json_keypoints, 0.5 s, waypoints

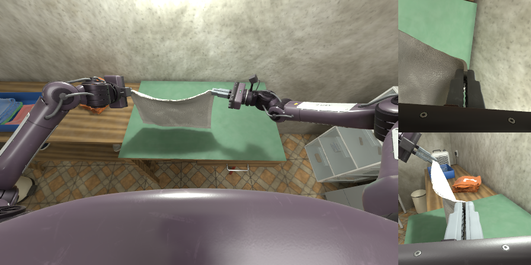R 593 -67 291, 32 94 -9, 95 -32 0, 3. L 589 298 301, 74 -1 -67, 67 0 74, 3. Base. Head 0 60. Camera 123 0 760, 50 0 -87, 0 -100 0
{"right": {"points": [554.9, -180.1, 302.2, 582.0, -63.2, 291.0, 603.4, -70.4, 290.9]}, "left": {"points": [499.9, 299.3, 380.9, 596.6, 298.1, 309.0, 581.5, 298.2, 292.2]}, "base": [0.0, 0.0, 0.000], "head": [-0.001, 1.048]}

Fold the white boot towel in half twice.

{"right": {"points": [575.2, -181.2, 301.5, 603.6, -64.7, 290.4, 622.6, -71.1, 290.3]}, "left": {"points": [519.0, 299.4, 379.7, 614.8, 298.0, 306.8, 601.4, 298.3, 291.9]}, "head": [0.000, 1.047]}
